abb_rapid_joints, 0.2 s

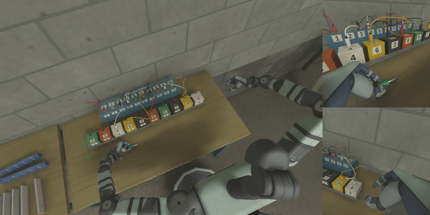R joints 166 32 -20 109 -21 -20 -3, 511 -304 1066, 7 57 -82, 99 -13 -1, 16, tips 13 20 104, 12 59 105, 6 37 63, -8 34 55. L joints 73 75 76 77 13 -36 -62, 494 375 811, -7 -67 -74, -99 11 -1, 3, tips 14 -26 104, 13 -47 105, 5 -37 60, -8 -34 54. Torso joints 701. Base. Camera 119 223 1915, 45 -12 -89, -37 -93 -6
T_ROB_R: MoveAbsJ [165.9,32.0,-19.8,109.2,-20.7,-19.5,-3.5], vmax, fine, tool0;
T_ROB_R: g_MoveTo 15.6;
T_ROB_R: Set_thumb [12.5,19.6,104.2];
T_ROB_R: Set_index [12.5,58.9,105.0];
T_ROB_R: Set_middle [5.6,36.7,62.6];
T_ROB_R: Set_ring [-8.0,33.8,55.1];
T_ROB_L: MoveAbsJ [72.9,75.2,75.6,77.4,12.8,-36.4,-61.9], vmax, fine, tool0;
T_ROB_L: g_MoveTo 3.2;
T_ROB_L: Set_thumb [14.0,-25.9,104.4];
T_ROB_L: Set_index [13.4,-47.0,105.4];
T_ROB_L: Set_middle [5.0,-36.5,60.4];
T_ROB_L: Set_ring [-8.2,-33.9,53.6];
Set_torso [700.7];
Set_base [0.0,0.0,0.0];

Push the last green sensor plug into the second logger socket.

T_ROB_R: MoveAbsJ [166.0,32.0,-19.9,109.3,-20.7,-19.5,-3.5], vmax, fine, tool0;
T_ROB_R: g_MoveTo 15.9;
T_ROB_R: Set_thumb [12.5,19.2,104.6];
T_ROB_R: Set_index [12.4,59.2,105.0];
T_ROB_R: Set_middle [5.6,36.7,62.7];
T_ROB_R: Set_ring [-7.9,33.8,55.2];
T_ROB_L: MoveAbsJ [75.9,77.0,75.6,79.6,15.8,-35.8,-62.2], vmax, fine, tool0;
T_ROB_L: g_MoveTo 0.0;
T_ROB_L: Set_thumb [14.4,-40.9,99.9];
T_ROB_L: Set_index [16.5,-33.1,100.0];
T_ROB_L: Set_middle [5.0,-36.5,58.7];
T_ROB_L: Set_ring [-8.2,-33.8,52.0];
